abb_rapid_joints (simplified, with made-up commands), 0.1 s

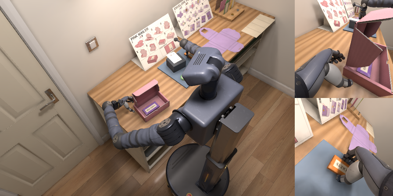R joints 44 37 -31 50 10 -83 88, 593 -555 851, 0 0 -100, 3 -100 0, 49, tips 15 12 125, 21 74 126, 4 76 125, -13 75 122, -27 69 109. L joints 47 33 -57 62 110 -67 -32, 535 124 877, -50 -41 -77, -63 78 0, 72, tips 15 -4 124, 21 -90 125, 4 -90 126, -13 -91 121, -27 -93 108. Torso joints 770. Base. Camera -248 535 2184, 48 -33 -82, -68 -73 -11
T_ROB_R: MoveAbsJ [43.6,37.0,-30.9,50.3,9.9,-82.5,88.2], v10, fine, tool0;
T_ROB_R: g_MoveTo 48.7;
T_ROB_R: Set_thumb [14.5,11.6,124.8];
T_ROB_R: Set_index [21.0,74.2,126.2];
T_ROB_R: Set_middle [4.1,76.3,125.4];
T_ROB_R: Set_ring [-12.7,74.8,121.9];
T_ROB_R: Set_little [-27.5,68.9,109.3];
T_ROB_L: MoveAbsJ [47.4,32.8,-56.9,62.1,109.6,-67.3,-31.5], v10, fine, tool0;
T_ROB_L: g_MoveTo 71.7;
T_ROB_L: Set_thumb [15.0,-3.7,124.4];
T_ROB_L: Set_index [21.2,-90.4,125.4];
T_ROB_L: Set_middle [3.8,-90.3,125.6];
T_ROB_L: Set_ring [-12.6,-91.0,121.2];
T_ROB_L: Set_little [-27.5,-92.8,107.9];
Set_torso [769.6];
Set_base [0.0,0.0,0.0];

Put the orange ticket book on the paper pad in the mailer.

T_ROB_R: MoveAbsJ [44.0,38.9,-29.9,55.2,10.7,-87.1,86.8], v200, fine, tool0;
T_ROB_R: g_MoveTo 31.8;
T_ROB_R: Set_thumb [16.0,24.6,123.3];
T_ROB_R: Set_index [21.0,69.3,124.7];
T_ROB_R: Set_middle [4.1,73.3,124.9];
T_ROB_R: Set_ring [-12.7,72.8,121.4];
T_ROB_R: Set_little [-27.5,71.6,109.3];
T_ROB_L: MoveAbsJ [47.4,32.9,-56.9,62.2,109.6,-67.3,-31.5], v10, fine, tool0;
T_ROB_L: g_MoveTo 71.9;
T_ROB_L: Set_thumb [15.1,-3.4,124.4];
T_ROB_L: Set_index [21.4,-89.9,125.8];
T_ROB_L: Set_middle [3.8,-90.5,125.6];
T_ROB_L: Set_little [-27.5,-92.9,108.1];
